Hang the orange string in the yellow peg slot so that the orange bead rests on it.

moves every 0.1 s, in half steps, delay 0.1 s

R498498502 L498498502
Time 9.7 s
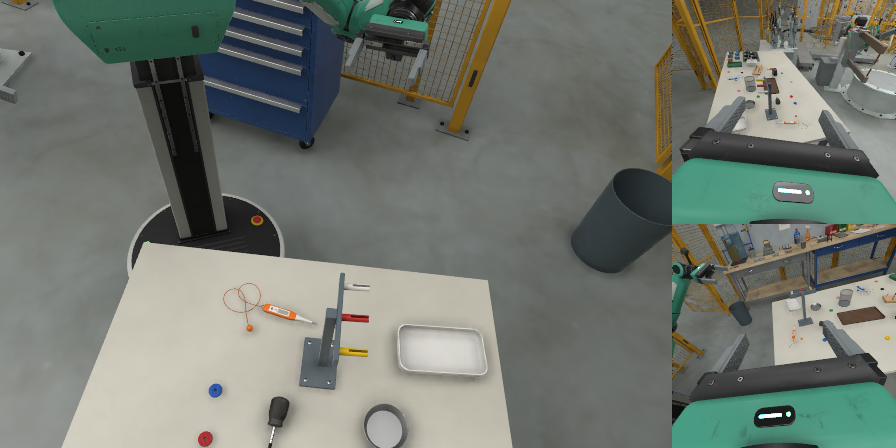C552 R398615374595530490489503401110e305669423 L536623435466521408408512537110e531665557

B503504502
B509515508
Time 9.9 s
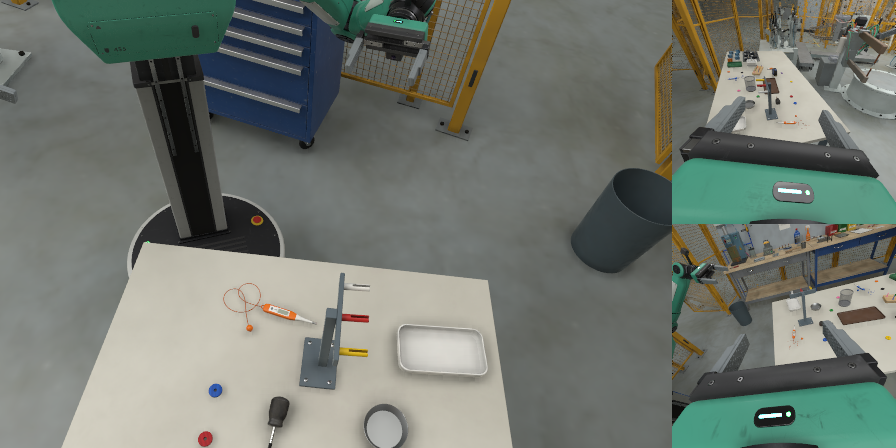C552 R398615374595530490489503401110e305669423 L536623435466522408408512537110e531665557

B517529515
B524539520
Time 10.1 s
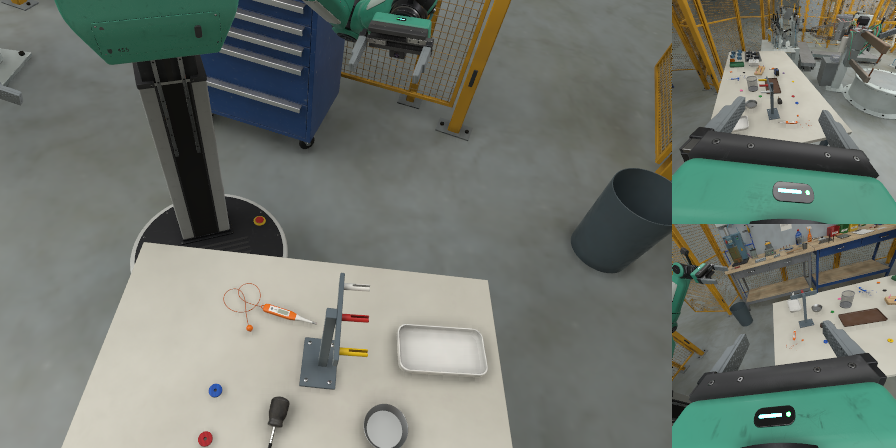C552 R403615373595530492490503401110e309669421 L540622436468522408407513535110e534665558

B526543523
B524540521
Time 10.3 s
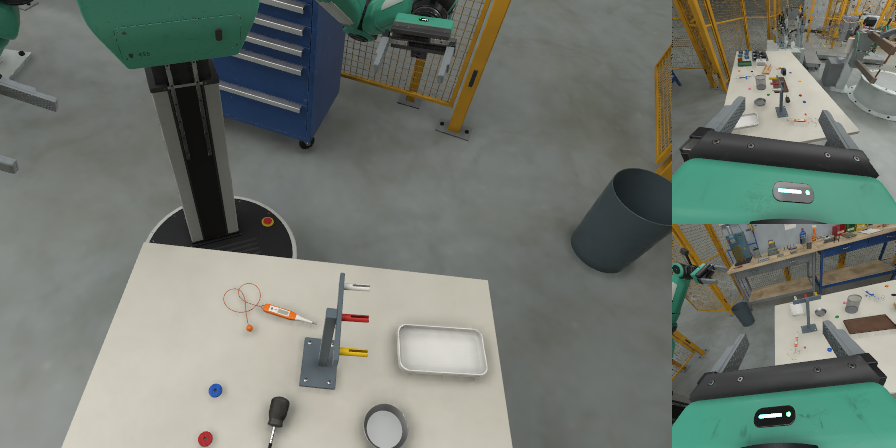C552 R419614371595530495493503400110e320669416 L554623438471521407406512532110e541665559

B519531516
L485492506 B511517509
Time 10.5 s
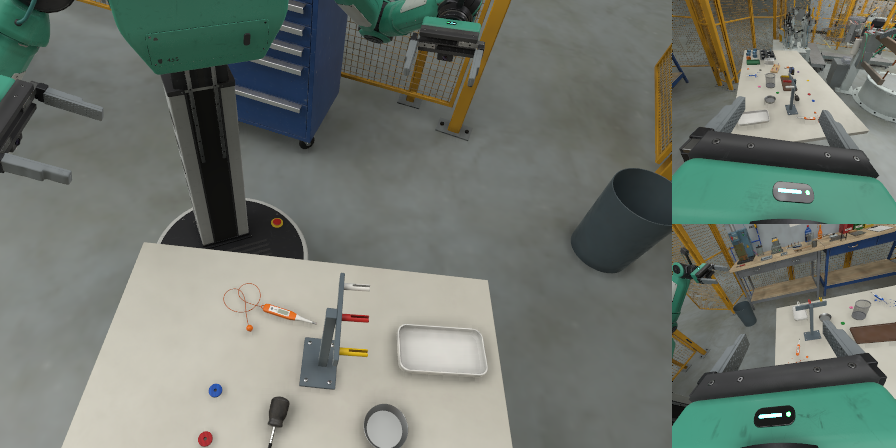C552 R434615368595531498496504400110e333669411 L567624439473521406405511530110e549665561

hold
hold
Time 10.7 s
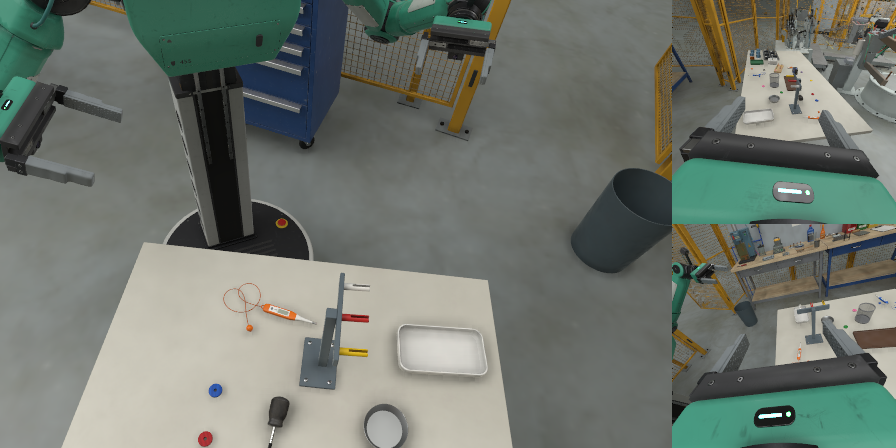C552 R439614368595531499497503400110e340669409 L570623440474521406405512529110e553665562

hold
hold
